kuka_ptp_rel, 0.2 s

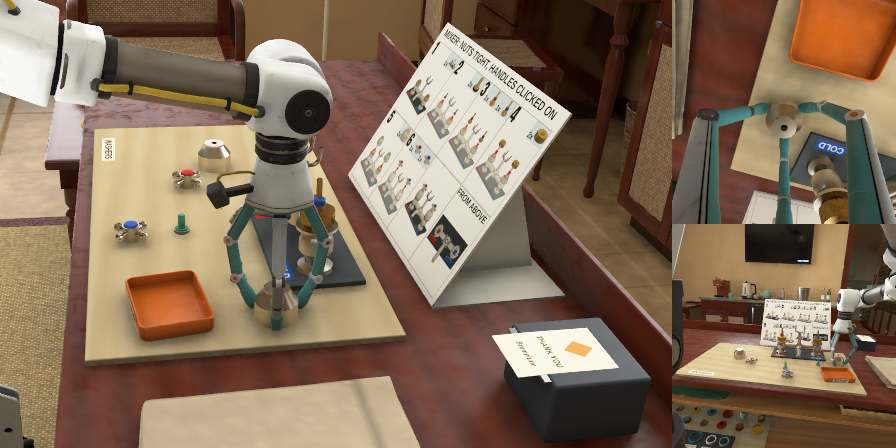R joints 45 51 -49 56 -114 78 103, 568 -470 25, 0 0 -100, 27 96 0, 52, tips 0 -32 199, 28 16 199, -28 17 199. Torso joints 435. Base. Camera 298 -1375 626, 31 83 -45, 94 -33 6

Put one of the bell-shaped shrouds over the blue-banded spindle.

GRIP(35.4)
SET_thumb({thumb_x 0.0, thumb_y 4.8, thumb_z -1.1})
SET_index({index_x -6.3, index_y -4.4, index_z -1.7})
SET_middle({middle_x 6.8, middle_y -3.9, middle_z -1.8})
